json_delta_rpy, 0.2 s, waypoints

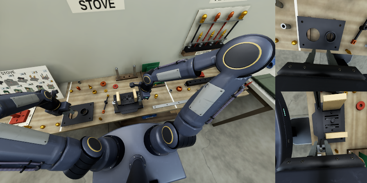R 340 -90 175, 0 25 -97, 100 0 0, 22. L 341 409 140, 0 -1 -100, 0 -100 1, 38. Base. Camera 40 -13 756, 52 -11 -85, -20 -98 0

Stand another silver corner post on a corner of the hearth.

{"right": {"position": {"x": -0.3, "y": -0.4, "z": -4.5}, "grip": 0.01}, "left": {"position": {"x": -0.2, "y": 0.1, "z": 0.0}}, "base": {"forward": -0.2, "left": 0.2, "turn_left": 0.0}}
